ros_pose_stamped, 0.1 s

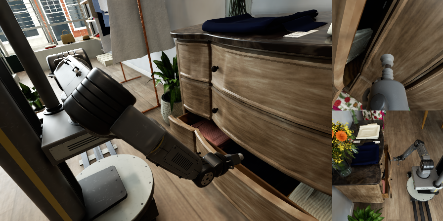R 453 -367 268, 94 0 -33, 23 70 67, 40. Base. Camera 51 -659 768, 38 77 -51, 85 -51 -14
pose: {position: {x: 0.4527, y: -0.3674, z: 0.2685}, orientation: {x: 0.313, y: 0.753, z: 0.223, w: 0.534}}
gripper: {position: 0.0400}
base: {forward: 0.0000, left: 0.0000, turn_left: 0.000}

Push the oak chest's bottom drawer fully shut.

pose: {position: {x: 0.4129, y: -0.3676, z: 0.2355}, orientation: {x: 0.316, y: 0.764, z: 0.216, w: 0.520}}
base: {forward: 0.0000, left: 0.0001, turn_left: 0.000}
